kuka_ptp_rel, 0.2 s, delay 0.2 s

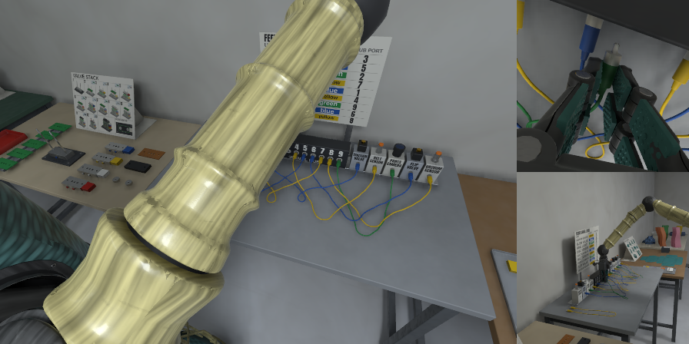R joints 117 18 29 89 -51 -45 37, 820 -151 83, 0 1 -100, 6 -100 -1, 14. Torso joints 753. Base. Camera 114 -407 722, 64 30 -70, 37 -93 -7

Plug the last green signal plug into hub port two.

PTP_REL {A1 -0.17, A2 0.10, A3 0.04, A4 -0.18, A5 0.10, A6 -0.01, A7 -0.19}
GRIP(6.9)
